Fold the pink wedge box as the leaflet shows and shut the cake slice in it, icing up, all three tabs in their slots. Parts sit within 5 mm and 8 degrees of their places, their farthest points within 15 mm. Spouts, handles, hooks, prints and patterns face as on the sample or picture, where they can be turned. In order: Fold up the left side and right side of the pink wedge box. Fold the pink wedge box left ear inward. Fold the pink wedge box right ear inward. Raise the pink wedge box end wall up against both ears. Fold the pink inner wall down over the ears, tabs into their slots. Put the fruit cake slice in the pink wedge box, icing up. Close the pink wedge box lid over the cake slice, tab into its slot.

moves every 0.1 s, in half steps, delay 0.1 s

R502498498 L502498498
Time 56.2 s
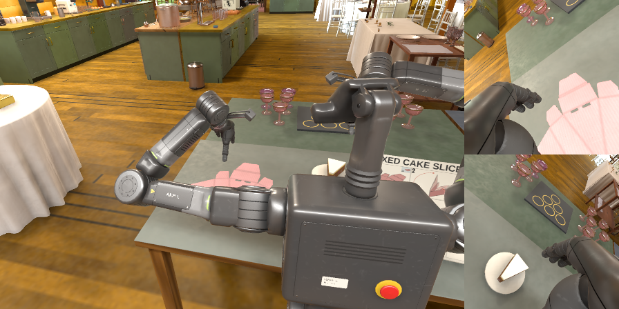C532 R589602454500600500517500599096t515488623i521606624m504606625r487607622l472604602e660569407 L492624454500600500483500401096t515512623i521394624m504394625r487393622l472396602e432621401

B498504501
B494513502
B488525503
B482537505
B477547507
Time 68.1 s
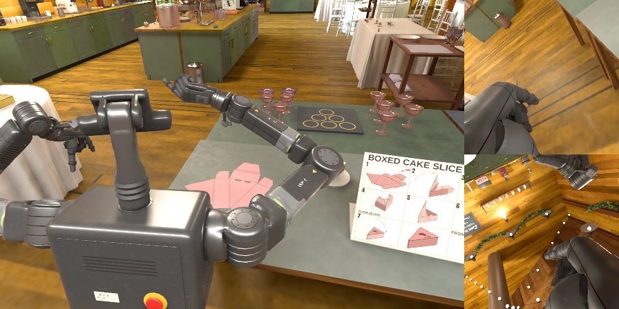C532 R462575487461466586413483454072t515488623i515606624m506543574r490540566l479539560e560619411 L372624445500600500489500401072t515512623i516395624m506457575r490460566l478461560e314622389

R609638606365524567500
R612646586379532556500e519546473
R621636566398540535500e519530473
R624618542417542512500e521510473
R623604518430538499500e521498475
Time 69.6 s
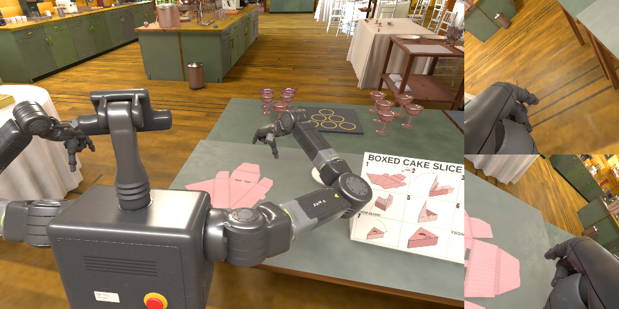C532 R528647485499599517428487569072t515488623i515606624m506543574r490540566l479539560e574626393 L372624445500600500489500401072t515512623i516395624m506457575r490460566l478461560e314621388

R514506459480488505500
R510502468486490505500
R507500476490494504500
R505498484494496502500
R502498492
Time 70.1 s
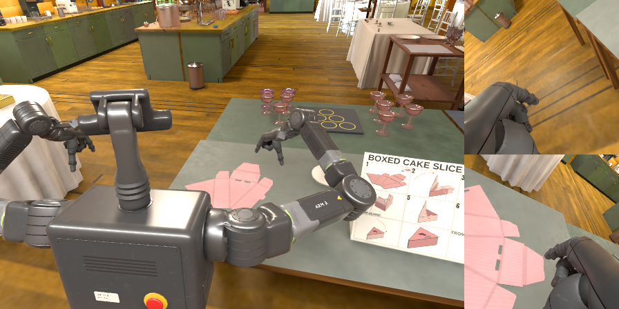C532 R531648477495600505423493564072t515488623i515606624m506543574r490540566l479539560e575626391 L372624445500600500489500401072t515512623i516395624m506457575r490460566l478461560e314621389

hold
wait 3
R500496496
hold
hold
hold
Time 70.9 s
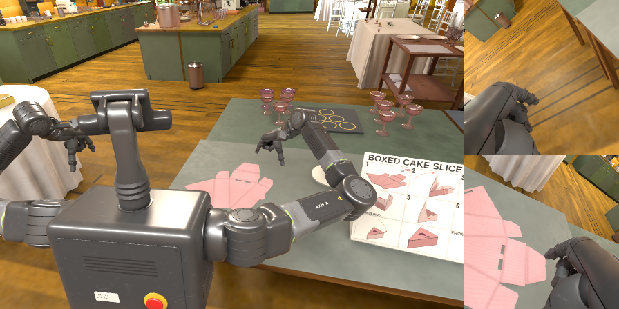C532 R531648476495600505423493564072t515488623i515606624m506543574r490540566l479539560e575626391 L372624445500600500489500401072t515512623i516395624m506457575r490460566l478461560e314621389

hold
L502498502500502498500
L507500510498506496500
L517504521496514492500
L526506533495520488500e514522537
L536508544495526484500e520524543
L547510554493532482500e529532560
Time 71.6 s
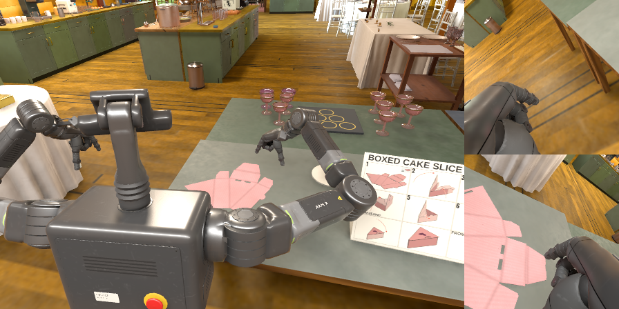C532 R531648477495600505423493564072t515488623i515606624m506543574r490540566l479539560e575626391 L376625450507600496478498403072t515512623i516395624m506457575r490460566l478461560e317626396

L561512563493538480500e539534570
L577516570495542480500e548532578
L590518575497544480500e556528581
R500498498 L606522575499546480500e570526588
L622522576501548482500e580518588
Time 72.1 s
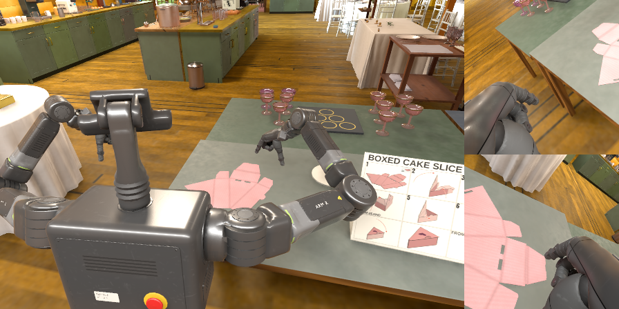C532 R531648477495600505423493564072t515488623i515606624m506543574r490540566l479539560e575626391 L396630468521597485444499417072t515512623i516395624m506457575r490460566l478461560e331634416

L635524571505548484500e590508587
L645526563509548488500e600500583
L652530554510546493500e606492577
L656530546512544497500e611482570
L652530536516540499500e609476559
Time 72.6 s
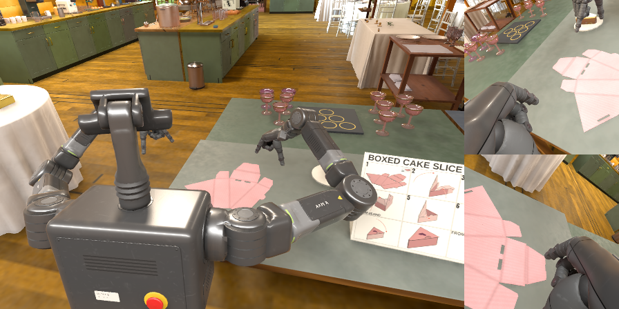C532 R531648477495600505423493564072t515488623i515606624m506543574r490540566l479539560e575626391 L432637484522595479415508448072t515512623i516395624m506457575r490460566l478461560e357632437

L645528527518538501500e608472547
L633528519520534505500e606470537
L615526514522528507500e597466529
L600522509522524507500e585470518
L582518506520522507500e576474512
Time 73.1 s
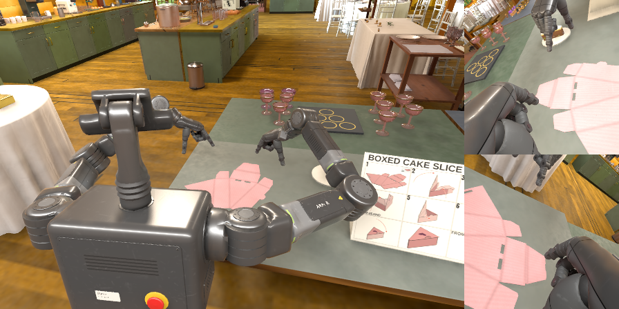C532 R531648476495600505423493564072t515488623i515606624m506543574r490540566l479539560e575626391 L467645491513599488403510478072t515512623i516395624m506457575r490460566l478461560e383624446

L566514505518518507500e564478505
L550510504516512505500e550482502
L532504502512508503500e534486502
L516502499
L504500498502502500500
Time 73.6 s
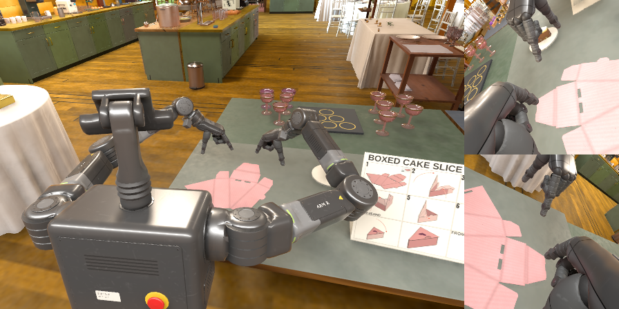C532 R531648476495600505423493564072t515488623i515606624m506543574r490540566l479539560e575626391 L481648492507600500401507492072t515512623i516395624m506457575r490460566l478461560e394620447

hold
L498496498
hold
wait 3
L494496496
hold
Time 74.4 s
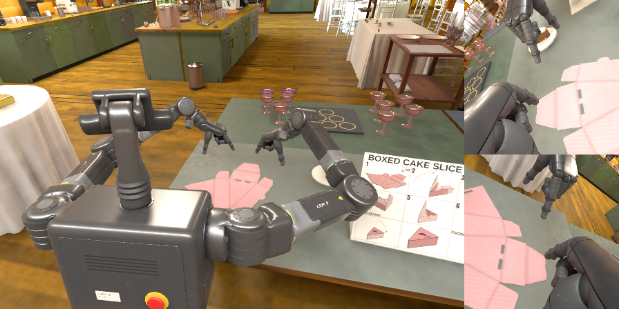C532 R531648477495600505423493564072t515488623i515606624m506543574r490540566l479539560e575626391 L482648492507600500401507493072t515512623i516395624m506457575r490460566l478461560e394620447

L496496498
hold
hold
R498502498 L498500498i499503501
R498522498t500506502i500495502 L498522498t500494501i499511501
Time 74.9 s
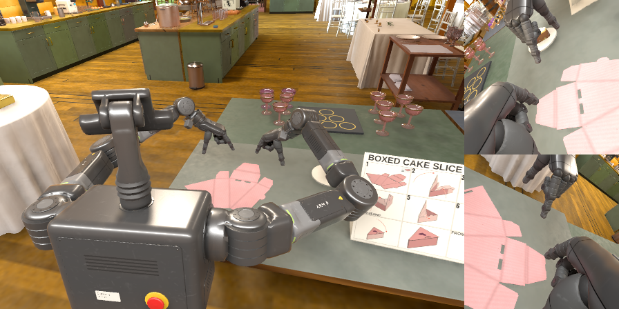C532 R531648477495600505423493564072t515488623i515606624m506543574r490540566l479539560e575626391 L481648492507600500401507493072t515512623i516395624m506457575r490460566l478461560e394620447

R498544498t500511502i500489502 L498544498t500489501i500516500
R498558498t500511501i500489501 L496560498t500488501i500513496
R498552500t500510499i500488496 L498554498t500490499i500511488
R498532498t500508495i500490491 L498534496t500490493i500505492
Rt500510490i500494493 L498510498t500491490i500503493
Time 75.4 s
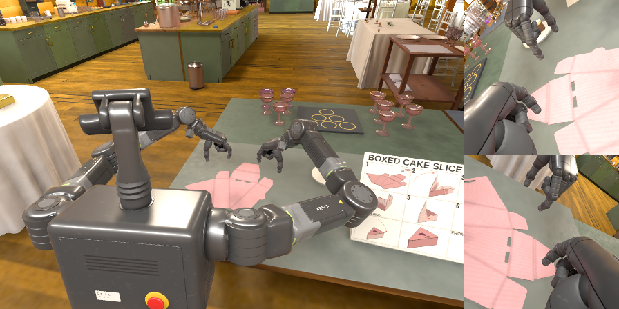C532 R531660477495600504423493564049t515502624i515588623m506543574r490540566l479539560e575631389 L481660492507600500401507493045t515497624i515417617m506457575r490460566l478461560e393627446

R496498498t500505493i500496492 Lt500496494i500500498
Rt500503494 Lt500497495i500500499
R498498498t500503498i500497499 Lt498499497
R498504498t499502496i499500499 L498504498t499499497
R498516498498500498500 L500516496502500502500
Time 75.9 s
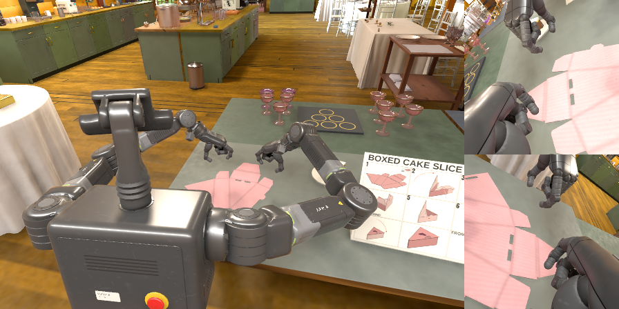C532 R531661476495600505423493564036t516512615i515582615m506543574r490540566l479539560e575631389 L481661492507600500401507492037t515489613i515418614m506457575r490460566l478461560e393627446

R496534498i500501499 L502534496502500504500t501500499
R494548498496500496500t500499500 L504548494500500504500e512516499
R492558498496500496500 L504558494498500506500e512518497
R492558500496500496500 L504560496500500506500
R494550498498500496500 L504550496
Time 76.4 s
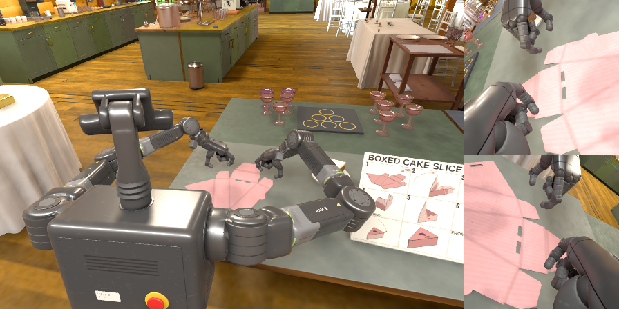C532 R530672476497600502423497564037t515511612i515582613m506543574r490540566l479539560e574635389 L482672492503600500400503493037t515489612i515418614m506457575r490460566l478461560e396632446

R496532498e498504500 L502532496
R496518498 L500518496
R498512498 L498514496
R498510498 L498512498
hold
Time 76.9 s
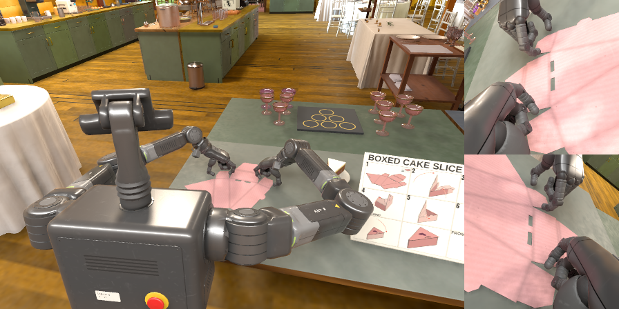C532 R530680476498600501423498564037t515511612i515582613m506543574r490540566l479539560e574636389 L483680491502600500400502493037t515489612i515418614m506457575r490460566l478461560e396635445

hold
R498504500 L498504498
R498506500 L498506498
Lt499500501
L498506500
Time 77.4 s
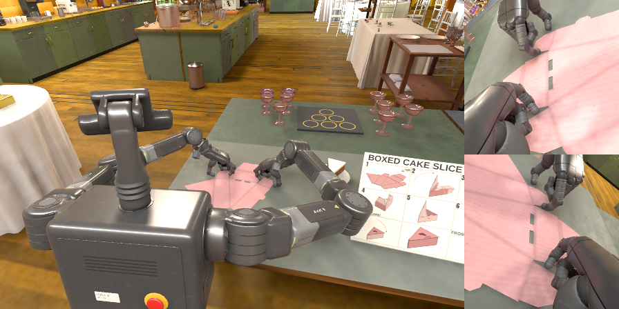C532 R530680476499600502423498564037t515511612i515582613m506543574r490540566l479539560e574636389 L483680491502600501400502493037t515489612i515417614m506457575r490460566l478461560e397635445

R498506500 Lt500500501
hold
Lt500500501
R496506500 L500506500
R492506502 L502506500
R488506501t500500501 L506506498
R484506503 L510506496
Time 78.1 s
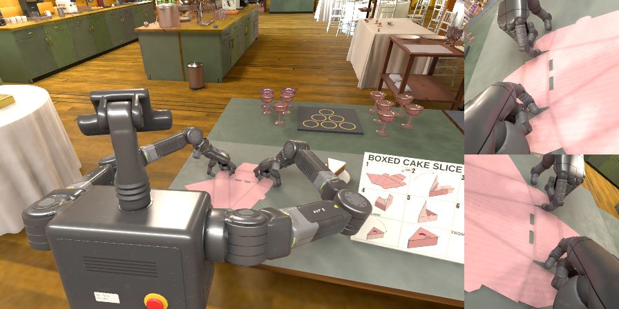C532 R529680477499600501423499564037t515511612i515582613m506543574r490540566l479539560e573636390 L483680491501600500400501492037t515489612i515418614m506457575r490460566l478461560e398635445

R482506503 L512506495
R480506503t501500501 L514506493t500499501
R482506501 L512506493i500497500
Rt501501501i499504501 L508506492
R490508500498500502500t502503501 Li500496501
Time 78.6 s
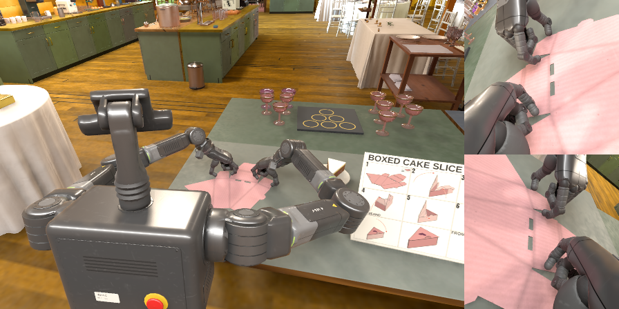C532 R527680477499600502423499564039t513508613i515582613m506543574r490540566l479539560e573637391 L486680491501600501400501492038t513491613i515419613m506457575r490460566l478461560e400635445

R490508500498500500500t503504500 L504506496498502500500t503497501i500497501
R490506500498500498500 L506506496498502504500
R488504499496500496500t504506499 L506502496500500506500t503496500i499497501
R488500499494500496500i500502501 L506500494500500506500t503495499
R488498499t504507498 L504496494500500504500t503494498
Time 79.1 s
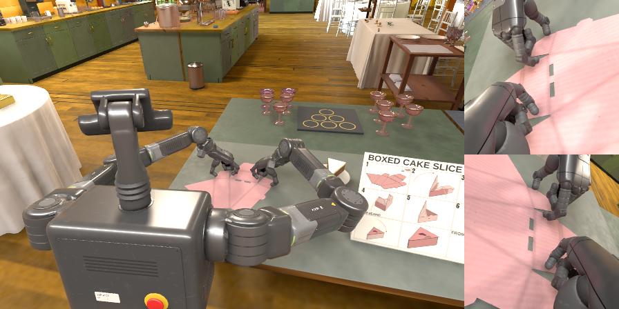C532 R526680478502600499423502564040t513508614i515582613m506543574r490540566l479539560e572636393 L486680491498600500400498493039t513492614i515419613m506457575r490460566l478461560e402633445

R490492500500500502500 L502492494500500498500t504493498i499496501
R490486498506500508500t505508497 L502486494500500490500t504493498
R490478498509500512500t505508497 L504478494501500484500t504493498i500497501
R488472501511500515500t505508497i501499500 L508472494501498480500t504492497i500501500
R486472503511506513500t504508496 L512470495501498484500i501502500
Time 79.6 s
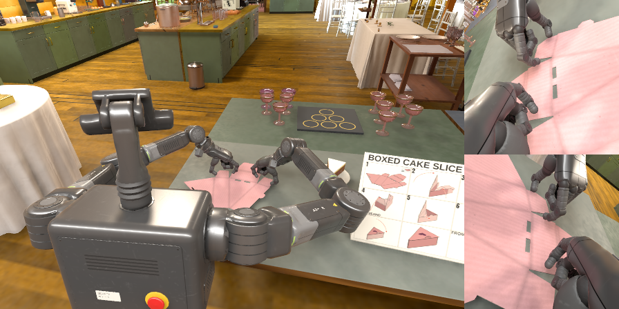C532 R527677478496600503423495564039t515510614i515584614m506543574r490540566l479539560e573636390 L486677491506600501400506493040t514491614i514415614m506457575r490460566l478461560e398635445

R486478505508512508500t504508496i500499499 L516470493498500490500t505491496i501503499
R486482507504518504500t504509496 L524470493498500496500
R484486509502520504500 L528476493498500504500i500501500
R483488511500522502500 L532482494500500510500t504492496
R483492511498522500500t504508497 L534488492499500512500t504492497
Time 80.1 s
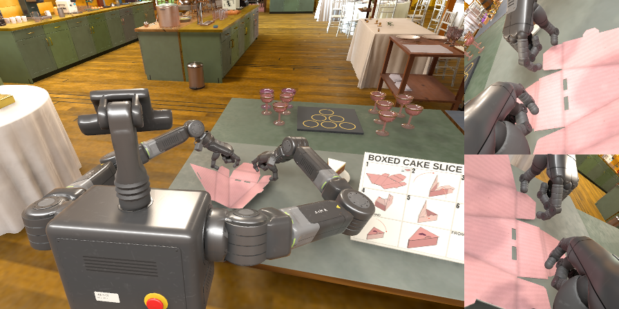C532 R526672479494600507433491574037t514511612i515583613m506543574r490540566l479539560e575635388 L489669491504600501400504493036t515488611i515418613m506457575r490460566l478461560e402630445

R481494513496522500500 L532492492498500508500e544474498
R481496513494522498500 L530496493t505496500e534480498
R479494515494526498500 L526498495e524486497
R479494517492532496500t505506500 L522498497t505499502e520492495
R479494517492536496500t505505501 L520498495500500496500t506500503e516492497
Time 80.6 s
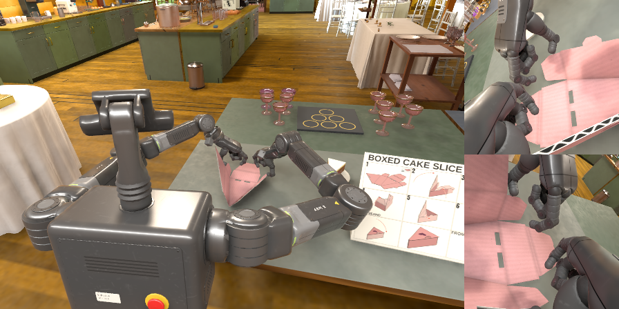C532 R525669483499600502451497587034t515515609i515583613m506543574r490540566l479539560e573633393 L496667491500600500400500493032t516484609i515418613m506457575r490460566l478461560e411624445

R481494517496536498500t504502502 L516500497t503502503e512494497
R487482513502536500500t498495502 L508492498t497504502e508492496
R490484509504534500500t496494502 Lt496504501e506496496
R490488509504530500500t497495501 L494494496
R492494510502524500500 L482502497
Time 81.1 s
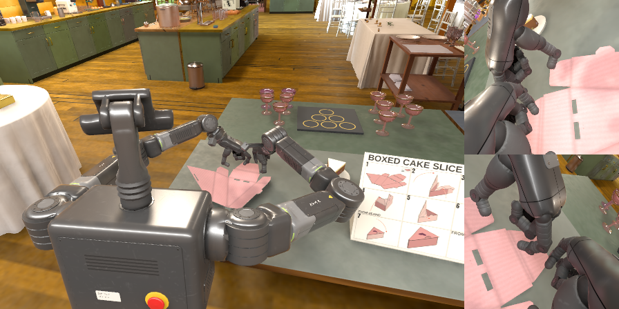C532 R522667487500600502479498598036t516512612i515583613m506543574r490540566l479539560e570632397 L498667491502600500400502493036t516488612i515418613m506457575r490460566l478461560e412623444

R494496508502516500500 L474506499t499501500e478498505
L472506499
R500500496500494500500 L472504497
R505504486498478500500 L472506497
R511504483498474500500 L472504497
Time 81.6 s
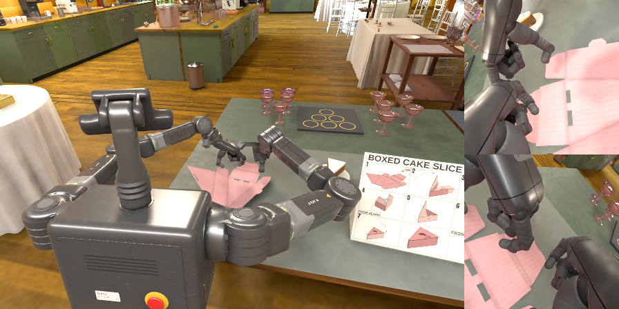C532 R522668487499600502480498598037t515511612i515583613m506543574r490540566l479539560e570633397 L492669490502600500400502493037t515489612i515418613m506457575r490460566l478461560e404624446

R515504483 L472498499
R517504483 L472474503500498500500
R517506483 L473436513500496500500
R519504483 L482408507500494496500
R521498483 L493400488500496494500e486452503
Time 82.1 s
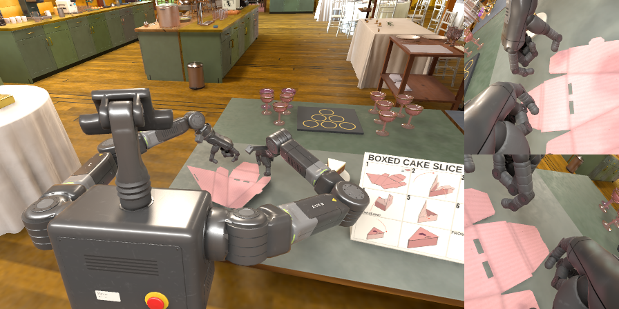C532 R526669483499600501473499596037t515511612i515583613m506543574r490540566l479539560e573633392 L486658492503600500400503491037t515489612i515418613m506457575r490460566l478461560e399619447

R519482485500498498500 L504416458e480456501
R513458489498494498500 L512438428500502500500e478464501
R508442490498490500500e506474502 L514464411500504504500e482476499
R504438490498488500500 L512476413498504506500e488478499
R500450492 L512482424498502506500
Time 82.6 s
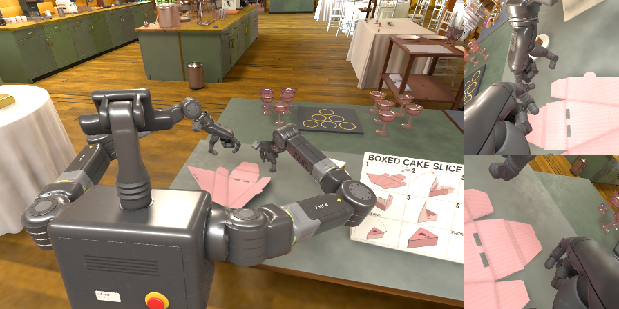C532 R530659480500600500467500595037t515511612i515583613m506543574r490540566l479539560e575628390 L489644475502600501400502492037t515489612i515418613m506457575r490460566l478461560e393610447

R498474496500496500500 L507488442500502504500
L504492462500502502500
hold
L498496494
hold
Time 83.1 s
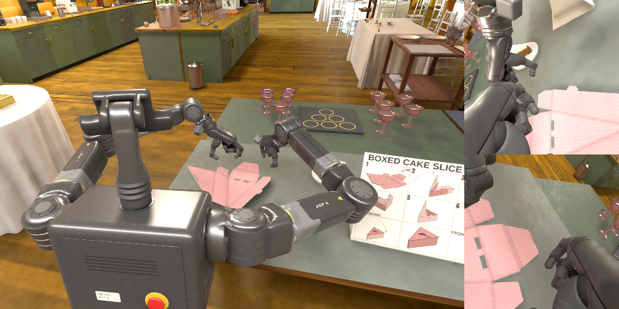C532 R530656480500600500466500594037t515511612i515583613m506543574r490540566l479539560e575627390 L490643467500600500400500493037t515489612i515418613m506457575r490460566l478461560e392608447

hold
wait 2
R496506490500498500500 L504518500500492500500
R495516482502496500500 L510540500500482498500
R495528474504494500500 L514564501500470498500
R495534470506492502500 L516578503500464498500
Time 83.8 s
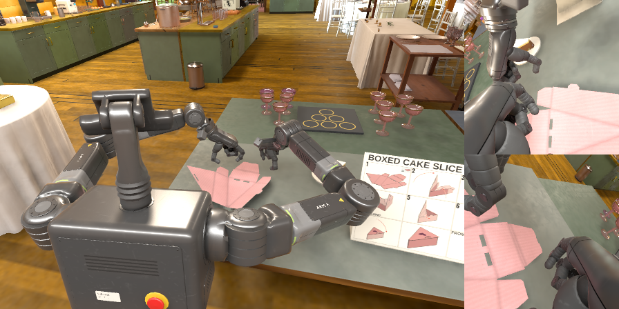C532 R529660477499600502463498593037t515511612i515583613m506543574r490540566l479539560e577628387 L492650468501600500402501481037t515489612i515418613m506457575r490460566l478461560e392611447

R494540468506492502500 L520590503500460498500e514522501
R493542470506492502500 L520590501502460498500
R491544474506492502500 L518592499502460498500
R491546482504490502500 L516588495500464498500
R489548489504490502500 L510566496500476500500
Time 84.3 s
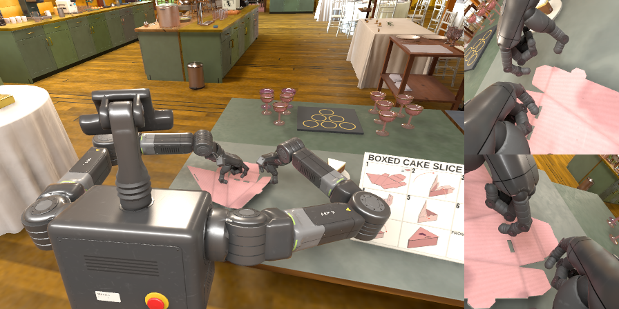C532 R528671470497600506456493590037t515511612i515583613m506543574r490540566l479539560e580631379 L497674468501600500414501449037t515489612i515418613m506457575r490460566l478461560e397618447

R486544497504492502500 L504538498
R480528507 L498520500
R473512517 L496514498
R471496521498502498500 L496508498
R477486517496504498500
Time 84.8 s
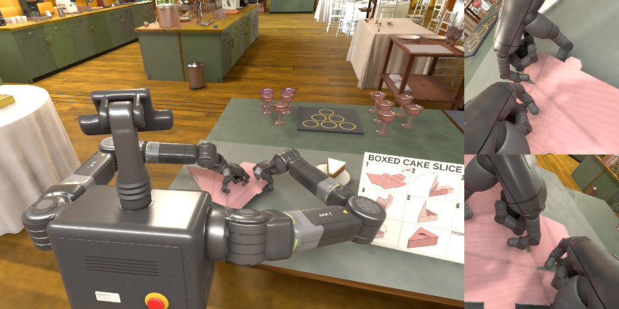C532 R523678473496600507453492588037t515511612i515583613m506543574r490540566l479539560e577635382 L498680468501600501416501446036t515488612i515418613m506457575r490460566l478461560e399622447

R483480515498508498500
R487476513500510500500
R485476513500512500500
R485476513500512500500 Lt501501501
R483480515500510500500e491492522 Lt501501502
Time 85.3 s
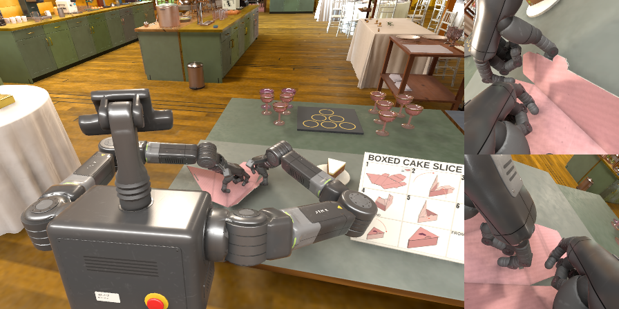C532 R519673477497600506461493592037t515511612i515583613m506543574r490540566l479539560e575635388 L498680468501600501416501446036t515488612i515418613m506457575r490460566l478461560e399622447

R483482515500510500500
R481484515500510500500t500501500
R483486513500510500500
R483490513500508500500
R487492511500508498500
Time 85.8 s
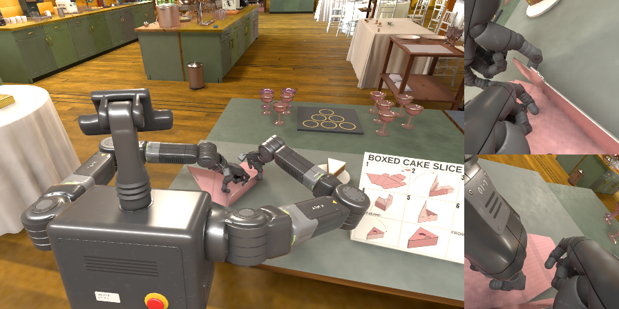C532 R516670480497600507469493595038t515511613i515583613m506543574r490540566l479539560e572634393 L498680468501600501416501445036t515489612i515418613m506457575r490460566l478461560e399622447

R492496506t500502500 Li499499500
hold
R506500492
R515504487500502500500 Li500499500
R523506481
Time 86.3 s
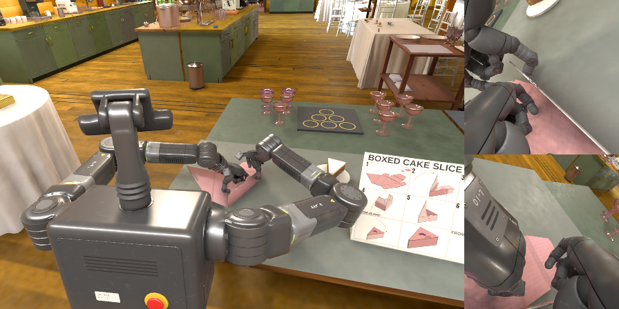C532 R516670480498600507472493596037t515511613i515583613m506543574r490540566l479539560e573634393 L498680468501600501416501445037t515489612i514417613m506457575r490460566l478461560e399622447

R525510477 L498506498t502500502i501500500
R527512475 L496494498
R529510475t500501499 L496478496500502498500i500501500
R529498473498500500500t500500499 L496456490500512498500t501501501e490474502
R529480475496500500500t500499500 L495438482500526500500t499500499e488464501
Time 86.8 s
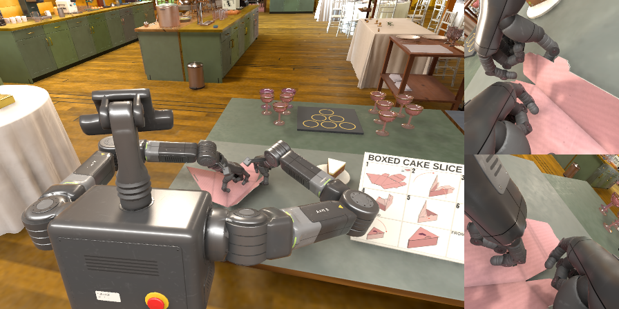C532 R524673474498600506472493596036t515513612i515583613m506543574r490540566l479539560e577633384 L498676467501600500415501448037t516489614i515418613m506457575r490460566l478461560e398619447

R525452487492502498500 L491430476500532500500e486464501
R518430507490502496500 L491432472500534502500
R493426528492502498500 L491436474502534502500
R474434535 L493440474504534502500
R475460525 L493448474504530500500
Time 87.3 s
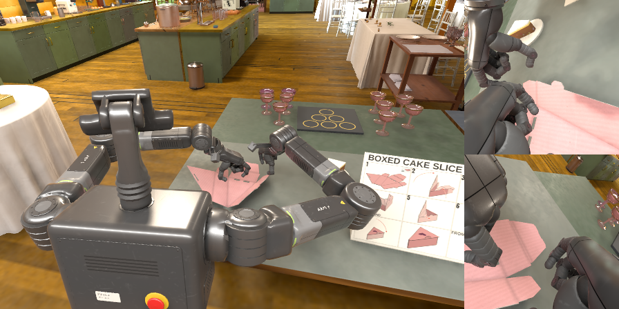C532 R526658477499600500473499596037t515512612i515583613m506543574r490540566l479539560e575628390 L496659461500600502403500475036t515489613i515418613m506457575r490460566l478461560e395612447

R488482507 L493454474504528500500
L495462478504522500500
L497472482504516500500
L496486490
hold
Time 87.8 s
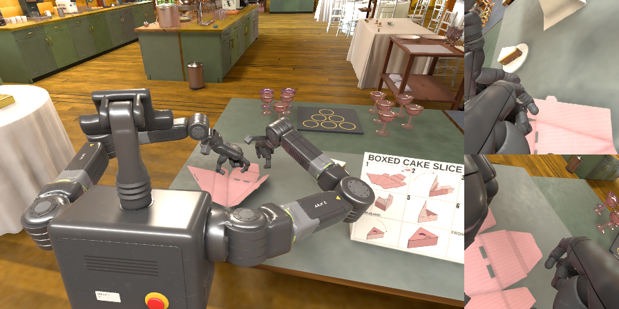C532 R524656478500600500474499596037t515512612i515583613m506543574r490540566l479539560e574628392 L496651457500600506400500493036t515489613i515418613m506457575r490460566l478461560e394609447

hold
R498498500
hold
Lt500501500i500499501
Lt501505505i501493507m500499511r500501505l501501501
Lt503512510i503485511m499491531r500499525l502503513
Lt497518509i504481508m498463546r497473550l499491538
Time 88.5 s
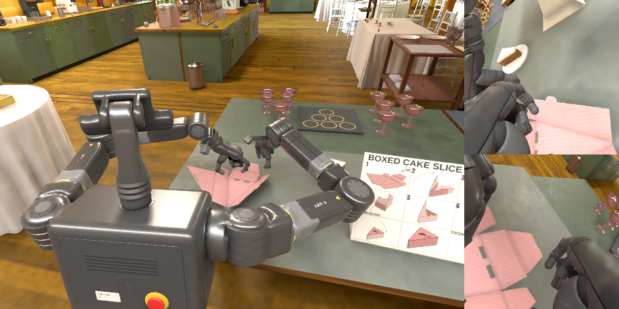C532 R524656478500600500474500596037t515512612i515583613m506543574r490540566l479539560e574628392 L496651457500600505400500492043t516492616i515412619m506457582r490461570l479462561e394609447

Lt497517505i505486503m498441536r498446548l493459546
Lt502511500m499449516r498438525l491438527
Lt501504500m500473502l495448503
Lt500501500i501500500m500491499r500482498l499473492
hold
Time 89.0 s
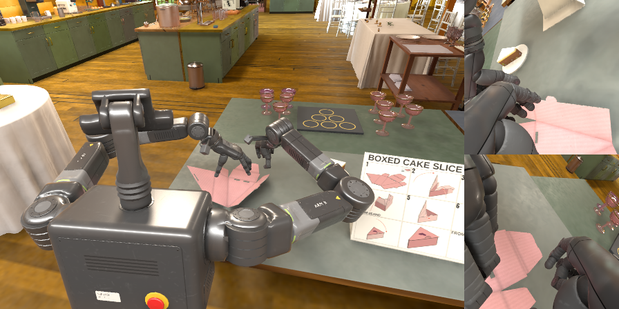C532 R524656478500600500474499596037t515512612i515583613m506543574r490540566l479539560e574628392 L496651457500600505400500492096t516512623i521394624m504395626r487397622l472401605e394609447

Rt500499501i500501502m500500501
Rt501495505i501506507m500501511r500499505l500499501 Ll500497498
Rt501487510i503514511m498512532r499501525l501497513
Rt500482509i504519508m498541546r497527549l499509537
Rt500483505i505514503m498554537r496560547l495542545
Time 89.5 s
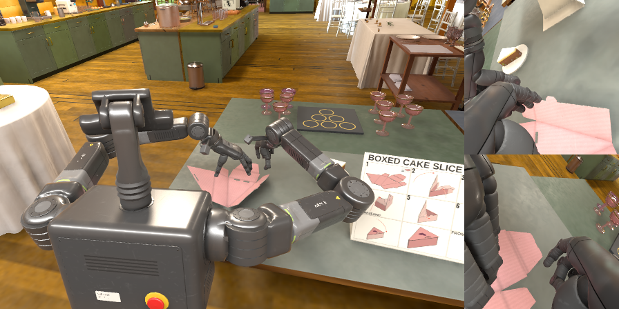C532 R524656478500600500474499596056t516502621i517595623m505549599r490539585l480536569e574628392 L496651457500600505400500492096t515512623i521394624m504393625r487393622l473398604e394609447

Rm500543515r498557526l492567525
Rt500496500i502502500m500525502r501533505l494549505
Rm500512499r501515498l499522495
Rr500509498l500507497
Rt500505501i500490501m500492499r500497499l500491504 L496498494502504500500
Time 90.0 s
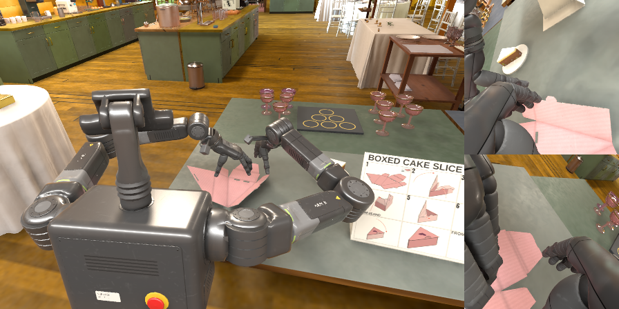C532 R524656478500600500474500596096t515488623i521606624m504605626r488603622l472600604e574628392 L496651457500600505400500492096t515512623i521394624m504393625r487393622l473398604e394609447

Rt499510501i500488501m500488500r500489500 L495498484508510500500
Rt499514501i500488500m500488500r500488500l500490504 L491498470514518499500
Rt500513500i500489500m500488500r500489500 L488500459520526497500e482492499
Rt500511500i500494500m500494500r500496500l500496500 L484500455522530497500
Rt500505500i500494500m500495500r500495500l500498500 L484500453524530497500
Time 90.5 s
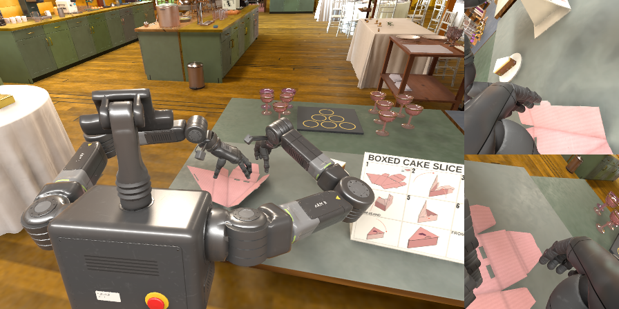C532 R524656478500600500474500596069t515505624i521588625m504589625r488590622l472589609e574628392 L494652451503599516400502507096t515512623i521394624m504393625r487393622l473398604e390608447

R490498500t500503500i500497500m500499500r500496500 L486502453524530497500
R478500501t501514499i500491500m500495500 L486504453524530495500
R462504500t500503500i500498500m500499500 L484508453524528493500
R446506501t500497500i500502500m500499500e483500527 L482516453524528493500
R438508503i500504500 L484522455524528491500
